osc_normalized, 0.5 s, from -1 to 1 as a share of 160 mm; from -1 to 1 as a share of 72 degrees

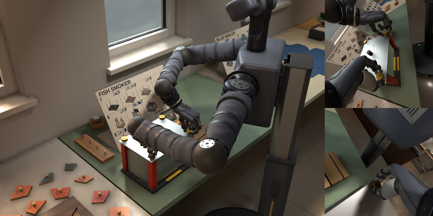R 265 110 186, 0 -1 -100, -99 -11 0, 17, tips 16 31 124, 24 62 126, 6 64 126, -10 40 62, -21 40 55. L 350 312 185, 0 0 -100, -13 99 0, 17, tips 17 -31 124, 23 -63 125, 6 -64 125, -10 -40 63, -21 -40 57. Base. Camera -74 1307 1062, 30 -79 -53, -94 -35 -1

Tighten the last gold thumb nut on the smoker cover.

[0.000, -0.003, -0.001, 0.000, -0.002, -0.779, 0.95, 0.000, 0.000, 0.000, 0.000, 0.000, 0.000, 0.000, 0.000, 0.000, 0.001, 0.003, -0.019, -0.004, 0.006, -0.021, 0.006, 0.001, 0.000, -0.001, -0.001, -0.774, 0.96, 0.000, -0.006, -0.002, 0.000, 0.000, 0.000, 0.000, 0.000, 0.000, 0.001, -0.003, -0.024, -0.003, 0.000, -0.014, 0.000, 0.000, 0.000]
